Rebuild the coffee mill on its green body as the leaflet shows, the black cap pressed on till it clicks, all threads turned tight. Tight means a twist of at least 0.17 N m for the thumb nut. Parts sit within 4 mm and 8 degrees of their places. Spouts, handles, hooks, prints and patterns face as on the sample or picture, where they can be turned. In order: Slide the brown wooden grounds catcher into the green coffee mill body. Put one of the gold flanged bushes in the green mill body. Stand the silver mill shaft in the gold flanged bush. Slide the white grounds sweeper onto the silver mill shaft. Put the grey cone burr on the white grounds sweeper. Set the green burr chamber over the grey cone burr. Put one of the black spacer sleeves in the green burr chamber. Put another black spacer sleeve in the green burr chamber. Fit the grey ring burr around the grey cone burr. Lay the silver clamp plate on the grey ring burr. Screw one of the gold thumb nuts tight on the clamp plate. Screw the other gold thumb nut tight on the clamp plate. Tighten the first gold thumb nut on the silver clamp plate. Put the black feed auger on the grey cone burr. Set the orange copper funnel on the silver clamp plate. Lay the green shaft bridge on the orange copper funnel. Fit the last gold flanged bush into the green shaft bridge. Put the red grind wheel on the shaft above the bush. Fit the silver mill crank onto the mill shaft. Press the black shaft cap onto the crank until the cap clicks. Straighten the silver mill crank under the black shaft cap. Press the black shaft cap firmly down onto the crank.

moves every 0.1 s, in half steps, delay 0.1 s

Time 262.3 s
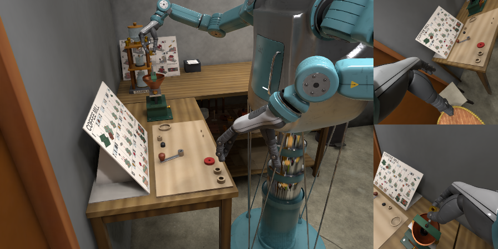C527 R451563570514591461406500465007t515531624i515562626m507545563e534544594 L531587375500600500594500465096t515512623i521394624m504394625e621532345

hold
R500500500
hold
R500508500
R502524499
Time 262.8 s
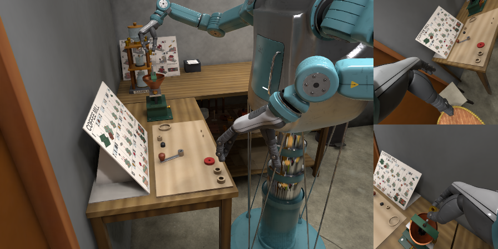C527 R451563571514591462406500466007t515531624i515562626m507545563e533543593 L531587375500600500594500465096t515512623i521394624m504394625e621532345

R502540499
R502552499
R502552499
R502542499
R500526500
